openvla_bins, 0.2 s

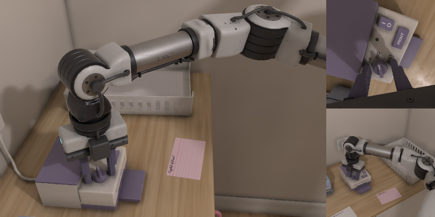R -124 125 654, -1 80 61, 90 -26 35, 37. Camera 567, 0 -80 -60

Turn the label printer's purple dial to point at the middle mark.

128 123 124 128 128 128 86
